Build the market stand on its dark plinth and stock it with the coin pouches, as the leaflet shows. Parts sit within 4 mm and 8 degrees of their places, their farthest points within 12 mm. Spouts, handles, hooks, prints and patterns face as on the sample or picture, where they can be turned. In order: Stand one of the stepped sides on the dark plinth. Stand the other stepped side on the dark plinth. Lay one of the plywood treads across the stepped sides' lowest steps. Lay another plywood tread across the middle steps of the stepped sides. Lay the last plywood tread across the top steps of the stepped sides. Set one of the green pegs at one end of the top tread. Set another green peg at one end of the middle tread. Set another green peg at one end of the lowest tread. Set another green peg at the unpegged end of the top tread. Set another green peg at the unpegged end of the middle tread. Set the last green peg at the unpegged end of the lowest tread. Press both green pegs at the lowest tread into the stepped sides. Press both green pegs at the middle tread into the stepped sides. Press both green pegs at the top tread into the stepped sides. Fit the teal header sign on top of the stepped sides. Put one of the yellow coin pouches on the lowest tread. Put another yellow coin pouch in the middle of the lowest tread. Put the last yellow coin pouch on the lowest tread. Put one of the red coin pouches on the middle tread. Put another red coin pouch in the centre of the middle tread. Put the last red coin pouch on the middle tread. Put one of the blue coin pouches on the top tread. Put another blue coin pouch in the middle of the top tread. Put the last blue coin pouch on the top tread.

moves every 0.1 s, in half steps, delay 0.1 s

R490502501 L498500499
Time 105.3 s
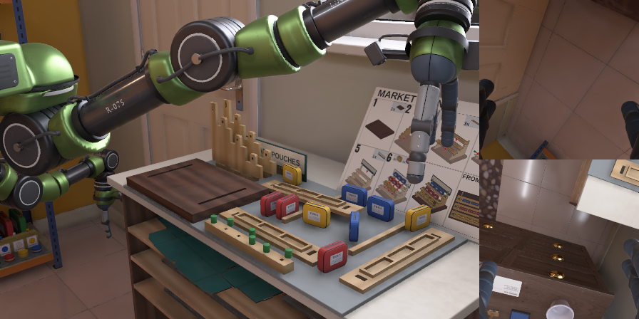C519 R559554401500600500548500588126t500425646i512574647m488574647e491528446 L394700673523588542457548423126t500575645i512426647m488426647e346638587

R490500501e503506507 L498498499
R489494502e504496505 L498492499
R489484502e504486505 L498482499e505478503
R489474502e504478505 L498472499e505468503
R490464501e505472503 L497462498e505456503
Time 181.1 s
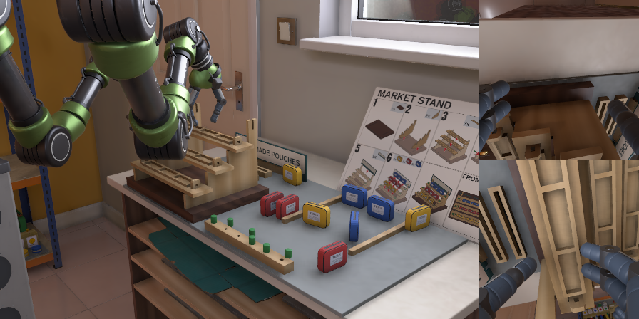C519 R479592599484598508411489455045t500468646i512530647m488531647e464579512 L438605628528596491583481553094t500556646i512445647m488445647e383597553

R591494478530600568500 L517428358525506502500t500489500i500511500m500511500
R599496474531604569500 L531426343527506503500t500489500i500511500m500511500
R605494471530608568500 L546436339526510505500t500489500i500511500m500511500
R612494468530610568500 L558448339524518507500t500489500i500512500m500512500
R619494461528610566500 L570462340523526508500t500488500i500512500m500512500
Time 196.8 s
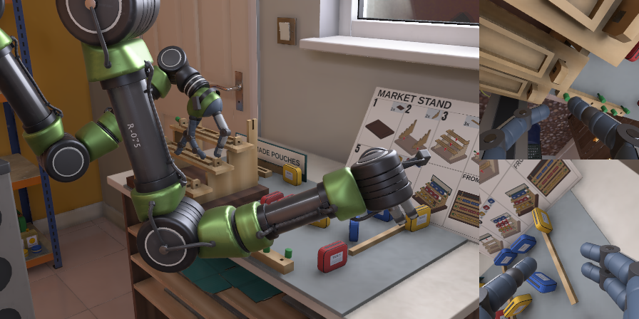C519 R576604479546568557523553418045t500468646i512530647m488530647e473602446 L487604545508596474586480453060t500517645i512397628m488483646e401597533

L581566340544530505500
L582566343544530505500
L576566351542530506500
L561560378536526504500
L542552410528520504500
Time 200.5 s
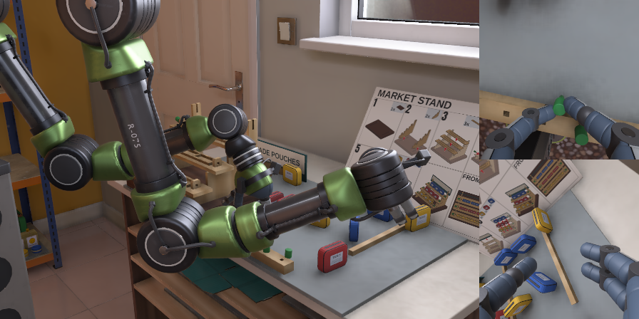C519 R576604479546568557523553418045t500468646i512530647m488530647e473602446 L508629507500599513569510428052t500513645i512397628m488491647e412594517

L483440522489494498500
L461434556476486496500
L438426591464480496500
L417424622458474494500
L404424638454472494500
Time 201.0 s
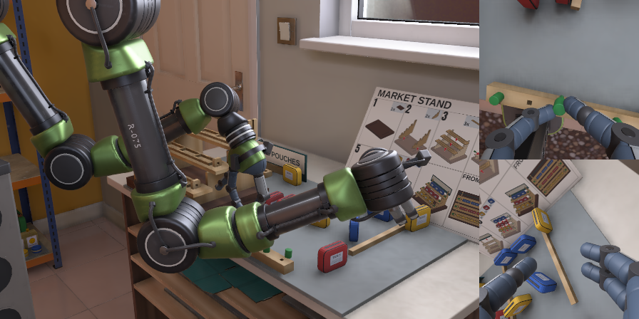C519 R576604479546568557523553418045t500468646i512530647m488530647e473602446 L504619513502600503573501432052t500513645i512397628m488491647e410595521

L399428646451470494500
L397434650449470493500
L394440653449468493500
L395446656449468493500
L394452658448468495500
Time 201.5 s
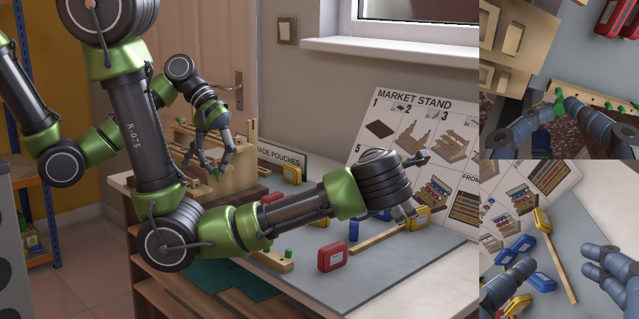C519 R576604479546568557523553418045t500468646i512530647m488530647e473602446 L484604544510594469585476454052t500513645i512397628m488491647e396599535

L393458659447468494500
L392466661447466494500
L392474661447466494500
L393484662445464493500
L392494664445464493500
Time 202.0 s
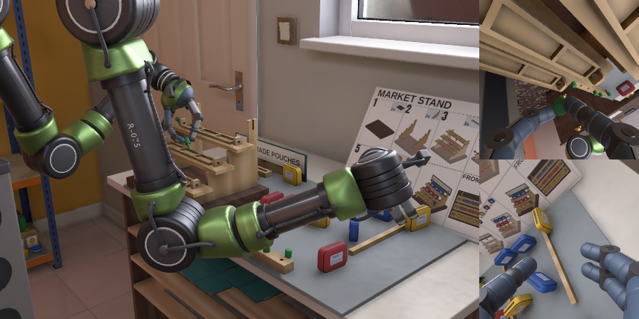C519 R576604479546568557523553418045t500468646i512530647m488530647e473602446 L464596574524577441591461486052t500513645i512397628m488491647e389597548

L392508664445462493500
L395522663445462493500
L403542651446462491500
L416560634448462492500
L446568589457468493500
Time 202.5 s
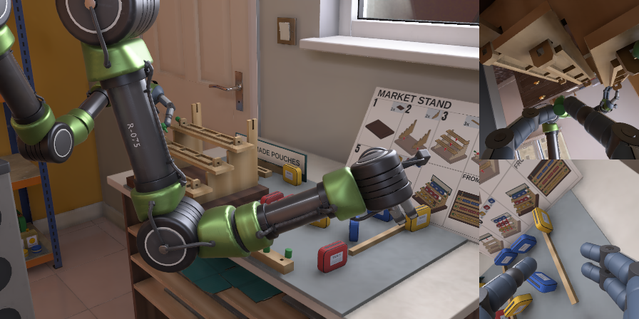C519 R576604479546568557524553418045t500468646i512530647m488530647e473602446 L445599606545549425587458525052t500513645i512397628m488491647e381593562

L476566544469478496500
L495548511482486498500
hold
L502510497
hold
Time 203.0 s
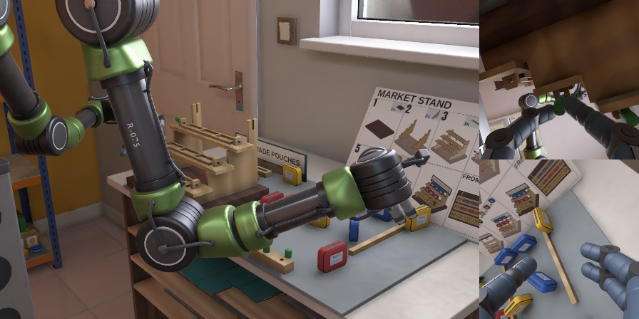C519 R576604479546568557523553418045t500468646i512530647m488530647e473602446 L441609614556534425582462543052t500513645i512397628m488491647e379592563

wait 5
L499500497
hold
hold
L502498494500506500500
L504498491498510499500
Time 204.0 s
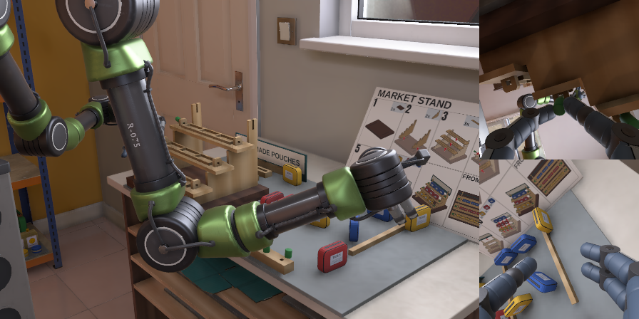C519 R576604479546568557523553418045t500468646i512530647m488530647e473602446 L441609614556534425582462543052t500513645i512397628m488491647e379592563

L506496487
L508498488
L509500487
L507500486
L508500484
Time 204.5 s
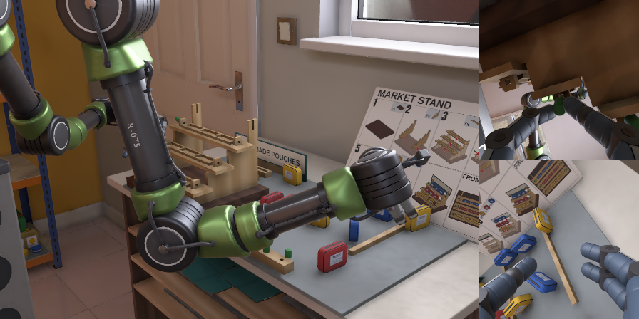C519 R576604479546568557523553418045t500468646i512530647m488530647e473602446 L443609612553534422583462540052t500513645i512397628m488491647e380592563

L511498483
L511498483t500500501m500509495
L510498485m500512493
L499500497t500500502m500515492
L489502509t500497500m500518490
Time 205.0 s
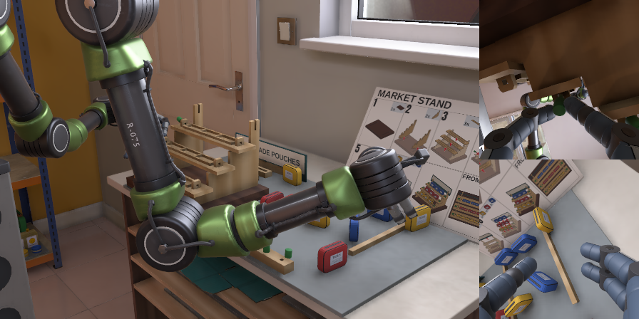C519 R575604480546568557524553418045t500468646i512530647m488530647e473602446 L444609610553533422583462540053t500515646i512397628m488491646e380593562

L487502513t500493499m500518491
Lt500488496m500517492
hold
L496498502
Lt500494497m500501500
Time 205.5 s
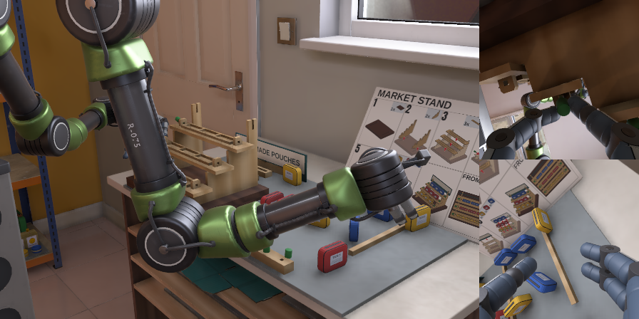C519 R576604479546568557523553418045t500468646i512530647m488530647e473602446 L443609611553533422583462540054t500517648i512397628m488495644e380592563

Lt500490494
Lt500487492m500503500
Lt500485491m500507498
L497498501t500485491m500512495
L497500501t500486494m500518492
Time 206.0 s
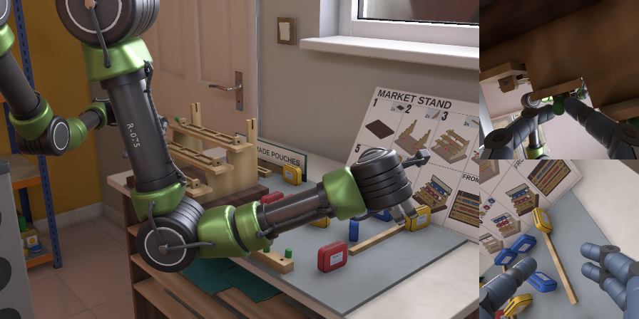C519 R576604479546568557523553418045t500468646i512530647m488530647e473602446 L443609611553533422583462540051t500511643i512397628m488489647e380592564

hold
hold
hold
Lt500504500m500497500
Lt500507500m500493500
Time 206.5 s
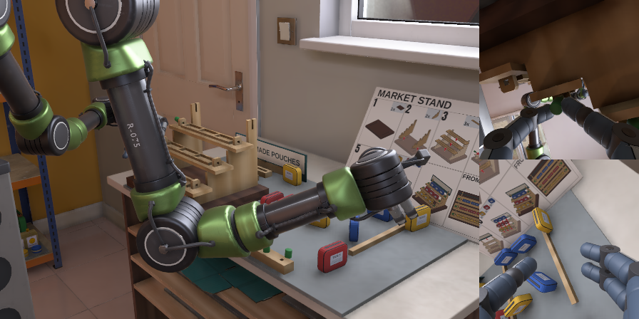C519 R576604479546568557523553418045t500468646i512530647m488530647e473602446 L443609612553533422583462540050t500510643i512397628m488489647e380592564

Lt500510500m500491500
Lm500490500
Lt500501501m500498500
Lm500502500
Lt500497502m500504500
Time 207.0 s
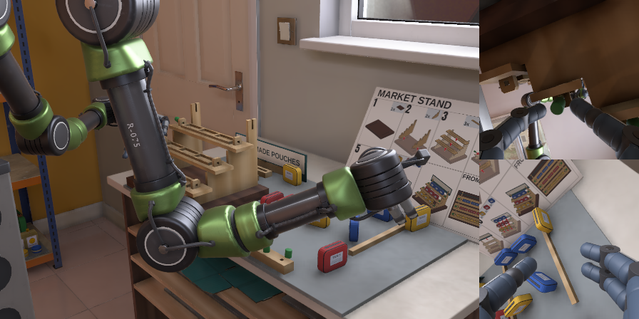C519 R576604479546568557523553418045t500468646i512530647m488530647e473602446 L443609612553533422583462540064t500519644i512397628m488480647e380592564

hold
L498498499
hold
hold
L483496518499500502500
L472492532
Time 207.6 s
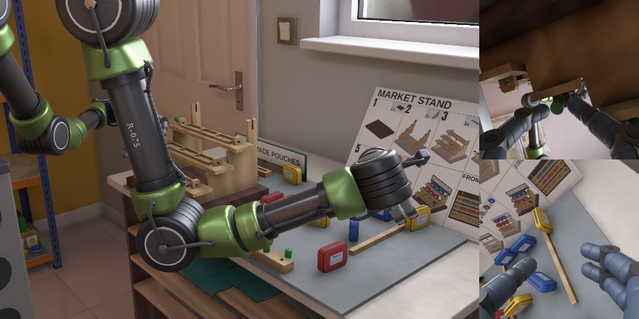C519 R576604479546568557523553418045t500468646i512530647m488530647e473602446 L442609612553533422583462540060t500517646i512397628m488483647e380592564

L471474526509508501500
L486452500520516499500
L515428455533528498500
L544416412543536497500
L569420373548542496500
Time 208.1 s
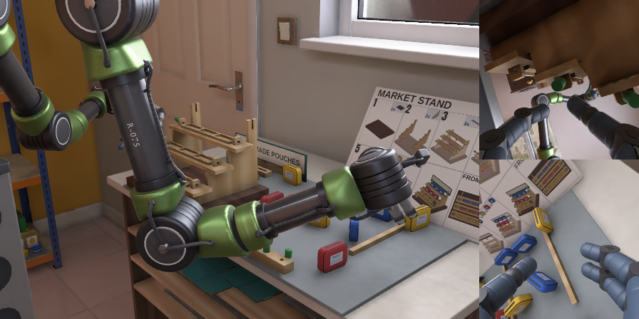C519 R575604480546568557524553418045t500468646i512530647m488530647e473602446 L440602612546542422586458528060t500517646i512397628m488483647e380590567

L585430353551544495500
L595448342551546495500
L597462339551546495500
L598478337549546494500
L601490336547544495500
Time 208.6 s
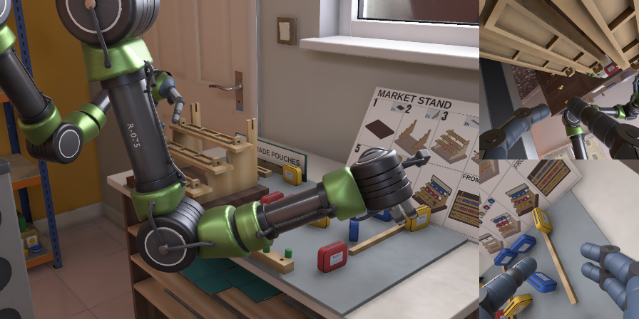C519 R576604479546568557523553418045t500468646i512530647m488530647e473602446 L459591581522570432587454481060t500517646i512397628m488483647e391595554

L602504337547542495500
L604512339545542494500
L604522339545542494500
L601530339543540493500
L602536342542540494500
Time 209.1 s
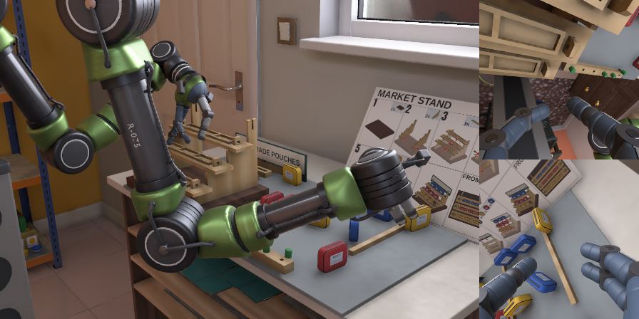C519 R576604479546568557523553418045t500468646i512530647m488530647e473602446 L479594550508588453575463444060t500517646i512397628m488483647e401595542

L601542344540538493500
L602548345540538493500
L600552345539538492500
L600556345539536492500
L598560347539536492500
